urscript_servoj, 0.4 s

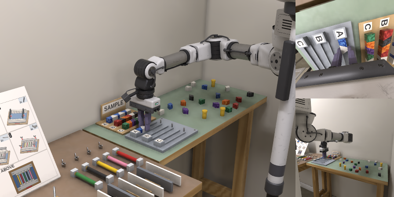R joints 9 84 -95 106 -98 86 -7, 584 344 34, 0 1 -100, 97 26 1, 19. Torso joints 623. Base. Camera -589 1162 701, 76 -54 -36, -57 -82 1
servoj([0.1489, 1.4643, -1.6614, 1.8518, -1.7031, 1.5064, -0.1191])
rq_move(211)
set_torso([0.623])
set_base([0.000, 0.000, 0.0000])

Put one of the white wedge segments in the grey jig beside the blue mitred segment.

servoj([0.1481, 1.4642, -1.6634, 1.8526, -1.7048, 1.5067, -0.1177])
rq_move(174)
